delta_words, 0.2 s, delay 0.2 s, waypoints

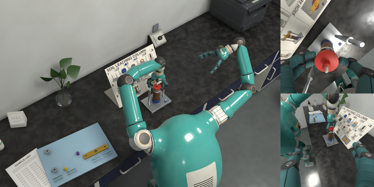R 458 1322 1393, -80 55 -25, -32 -4 95, 126, tips 0 -75 146, 12 74 147, -12 74 147. L 147 1493 1332, 1 100 1, 97 0 -22, 53, tips 0 35 134, 12 -35 135, -12 -36 136. Base. Camera 2467, 2 76 65, 100 -2 0

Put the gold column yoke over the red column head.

R right 0 tipnear 1 L up 16 open 2t500502501i500499501m500500500 B499500500
